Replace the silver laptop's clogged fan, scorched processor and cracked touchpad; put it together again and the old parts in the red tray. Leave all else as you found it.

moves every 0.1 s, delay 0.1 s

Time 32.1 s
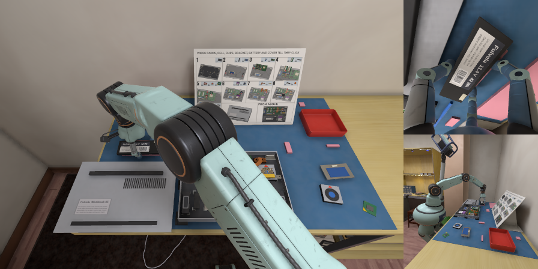C552 R440657359502600506496494600073t500459651i539527648m463527650e497564297 E500552

hold
R500500500t500517497i497494500m507488499
Rt500506499i499498500m502496500
R500499500t500499500i501501500m499500500
Rt500497500i503501500m497501500
Rt500495500i505502500m495502500
R501499500t500493498i506500499m494500498
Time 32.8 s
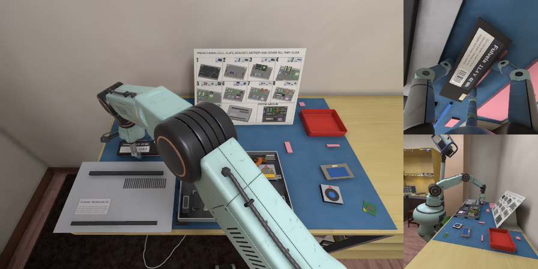C552 R440657359502600507496494600079t500455651i540529649m461528650e497564297 E500552

Rt500494497i505498499m495498498
R500499500t500497497i501497499m497497498
R500496500i500497499m498498498
R500493500m499498499
R500490500i500498499m500499499
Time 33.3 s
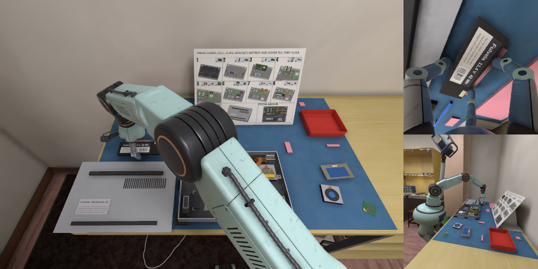C552 R440656359502600506496494600086t500449647i544526647m456526647e497563297 E500552

R500488500
R500492499
hold
hold
hold
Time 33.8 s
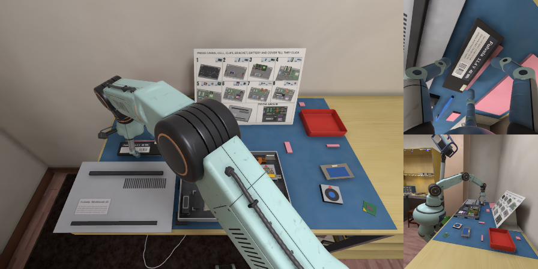C552 R440652359502600506496494600086t500449647i544525647m456525646e498562297 E500552

R508490499t500510495i489494494m510494494
R519482497t500512494
R538486495t500511492i489494491m512493490
R555495492499500500500t500511490i489494490m512493490
R563499491498501500500t500511492i490494493m510494493
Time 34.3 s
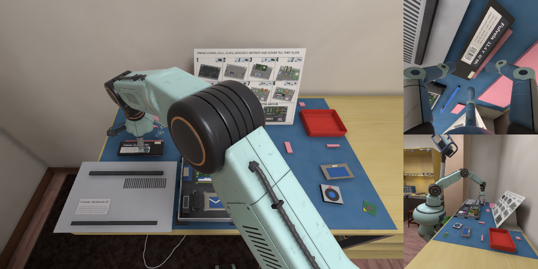C552 R452647357502600507496493600057t500463639i531518638m469518638e504552295 E500552

R564500490498501500500t500508495i491495496m509495497
R563501490498500500500i490495499m511494499
R564500490498500500500t500503500i491495500m507496500
R564500491498501500500t500503500i495497500m505497500
R563500491t500506500i496498500m503498500
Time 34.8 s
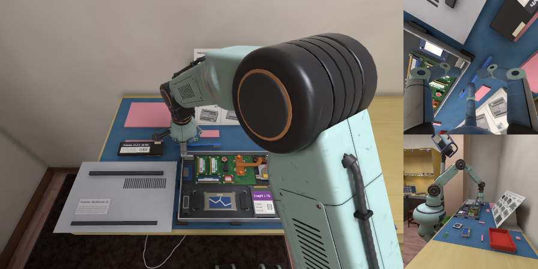C552 R487647352500600504497496600028t500473633i517510633m483510633e523534291 E500552

R564501490498501499500t500506500
R564500490t500505500
R563500491498500500500t500505500
R560502491t500501499i498498499m502499499
R545509494t500503497i495496496m506497496
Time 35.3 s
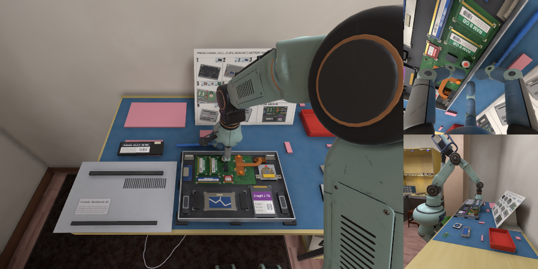C552 R522648347499600501498499600018t500482633i514509633m486508633e540525286 E500552

R527515497499501499500t500502500i501500500m499500500
R513512499m498501501
R503504500i503502502
hold
hold
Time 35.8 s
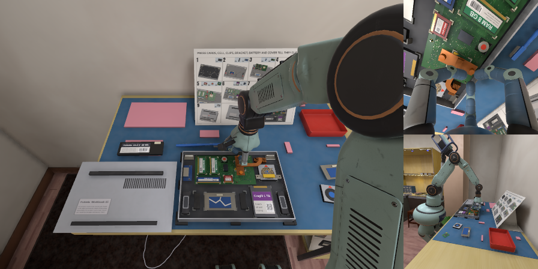C552 R532652346500600500499500600017t500484633i514508633m486508632e545526288 E500552

R500506500
R499512499499500499500
R499512499
R500509500
R500507500
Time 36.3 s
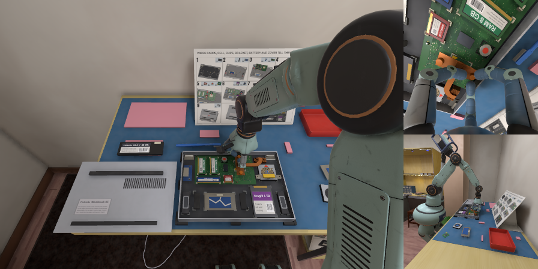C552 R532657346501600499499501600017t500484633i514508633m486508632e544528290 E500552

R500507500
hold
Rt500499501
Ri500502501
Rt500498502
Rt500503502i496500501m504499501
Ri496499501
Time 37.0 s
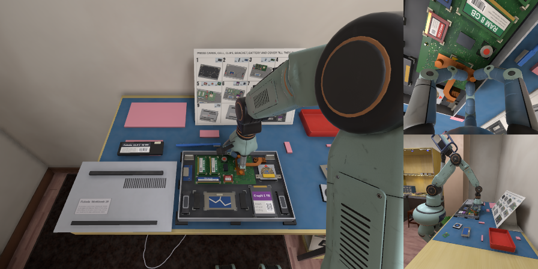C552 R532657346501600500499500600014t500486631i513506632m486507632e544528291 E500552

Rt500503501i495499500m504499500
Rt500503501i500501500m500501500
Rt500503501
Rt500503501
Rt500498501i498501500m501501500
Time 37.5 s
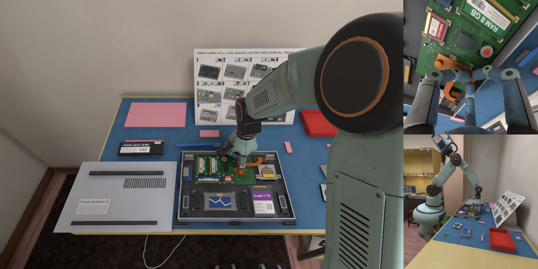C552 R532658346501600499499501600007t500493632i513505633m487506633e544528291 E500552

Rt500504496i489496493m511496493
Rt500511492i481491485m519491485
Rt500515488i476489478m524489478
hold
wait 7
R500503501502500500500
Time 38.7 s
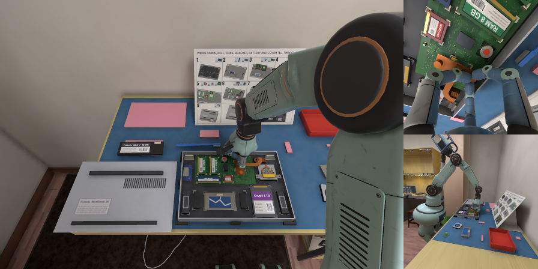C552 R532658346501600500499500600006t500493630i512504632m488505632e544528291 E500552

R500502500505500500500
R500502501506500500500
R500502501506500500500
R500502500507500500500i475489477
R500503500506500500500
